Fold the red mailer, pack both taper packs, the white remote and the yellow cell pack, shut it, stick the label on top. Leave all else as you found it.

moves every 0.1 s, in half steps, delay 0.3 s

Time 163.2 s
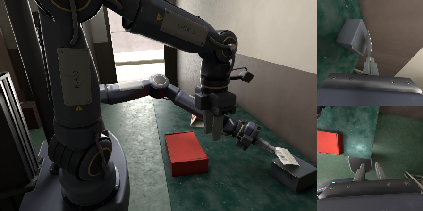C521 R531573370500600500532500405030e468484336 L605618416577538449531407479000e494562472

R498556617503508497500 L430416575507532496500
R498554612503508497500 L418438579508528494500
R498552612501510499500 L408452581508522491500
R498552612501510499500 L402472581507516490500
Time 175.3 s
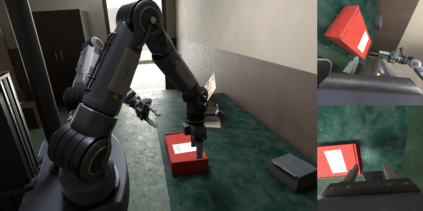C521 R529616413503600500510500401070e487497382 L491611475567538436527407474069e413521516

hold
hold
hold
hold
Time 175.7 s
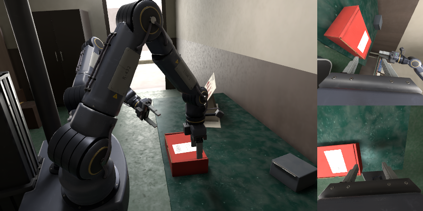C521 R529616413503600500510500401070e487497382 L491611475567538436527407474069e413521516

done
